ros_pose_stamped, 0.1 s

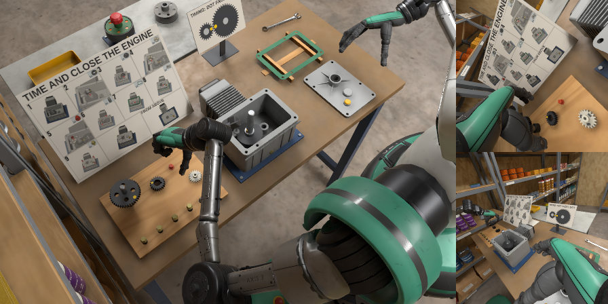R 370 -306 1128, -30 64 -71, 91 42 0, 96, tips 15 -12 123, 21 106 124, 4 106 125, -13 107 122, -28 104 102. L 489 268 1015, -3 40 -91, -100 -7 0, 81, tips 15 -2 125, 24 -97 126, 6 -98 125, -10 -40 66, -21 -39 59. Base. Camera 5 471 1926, 39 -32 -87, -63 -78 0
right_pose: {position: {x: 0.3696, y: -0.3056, z: 1.1283}, orientation: {x: -0.498, y: -0.778, z: -0.205, w: 0.324}}
right_gripper: {position: 0.0960}
right_thumb: {thumb_x: 0.0150, thumb_y: -0.0120, thumb_z: 0.1231}
right_index: {index_x: 0.0211, index_y: 0.1057, index_z: 0.1242}
right_middle: {middle_x: 0.0040, middle_y: 0.1062, middle_z: 0.1253}
right_ring: {ring_x: -0.0125, ring_y: 0.1067, ring_z: 0.1216}
right_little: {little_x: -0.0281, little_y: 0.1044, little_z: 0.1022}
left_pose: {position: {x: 0.4894, y: 0.2681, z: 1.0148}, orientation: {x: -0.717, y: 0.666, z: 0.151, w: 0.141}}
left_gripper: {position: 0.0805}
left_thumb: {thumb_x: 0.0150, thumb_y: -0.0015, thumb_z: 0.1248}
left_index: {index_x: 0.0240, index_y: -0.0965, index_z: 0.1257}
left_middle: {middle_x: 0.0063, middle_y: -0.0976, middle_z: 0.1252}
left_ring: {ring_x: -0.0095, ring_y: -0.0403, ring_z: 0.0664}
left_little: {little_x: -0.0214, little_y: -0.0390, little_z: 0.0592}
base: {forward: 0.0000, left: 0.0000, turn_left: 0.000}

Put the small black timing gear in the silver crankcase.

right_pose: {position: {x: 0.3696, y: -0.3056, z: 1.1282}, orientation: {x: -0.498, y: -0.778, z: -0.205, w: 0.324}}
right_thumb: {thumb_x: 0.0149, thumb_y: -0.0119, thumb_z: 0.1231}
right_index: {index_x: 0.0211, index_y: 0.1056, index_z: 0.1243}
right_middle: {middle_x: 0.0039, middle_y: 0.1062, middle_z: 0.1253}
right_ring: {ring_x: -0.0126, ring_y: 0.1067, ring_z: 0.1216}
left_pose: {position: {x: 0.4909, y: 0.2720, z: 1.0103}, orientation: {x: -0.766, y: 0.612, z: 0.152, w: 0.121}}
left_gripper: {position: 0.0618}
left_thumb: {thumb_x: 0.0150, thumb_y: -0.0115, thumb_z: 0.1248}
left_index: {index_x: 0.0240, index_y: -0.0855, index_z: 0.1257}
left_middle: {middle_x: 0.0063, middle_y: -0.0856, middle_z: 0.1252}
left_ring: {ring_x: -0.0095, ring_y: -0.0404, ring_z: 0.0666}
left_little: {little_x: -0.0213, little_y: -0.0390, little_z: 0.0591}
